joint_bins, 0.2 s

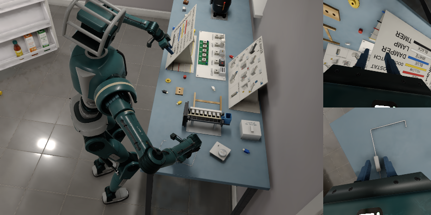R joints 38 82 -67 105 96 -74 60, 290 -385 24, -27 26 -93, 68 73 0, 36. L joints 74 63 -81 111 59 -59 39, 539 260 173, 57 -14 -81, 26 97 2, 44. Torso joints 422. Base. Camera -149 -1064 1371, 29 58 -76, 92 -38 6

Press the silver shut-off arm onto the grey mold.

126 126 127 125 127 130 127 83 128 128 128 128 128 128 128 103 128 128 128 128
